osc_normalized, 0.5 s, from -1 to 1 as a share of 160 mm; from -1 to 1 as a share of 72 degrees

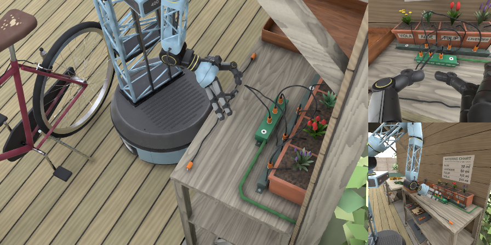R 597 -12 134, 71 49 -51, 51 -85 -11, 21, tips 0 -23 158, 30 125 157, 0 21 160, -30 125 157. Camera 1364 -739 1506, -47 29 -83, 62 78 -8

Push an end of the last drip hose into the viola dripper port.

[-0.236, 0.108, 0.050, -0.115, 0.329, -0.215, 0.73, 0.000, 0.000, 0.000, 0.000, 0.000, 0.000, 0.000, 0.000, 0.000, 0.000, 0.000, 0.000]
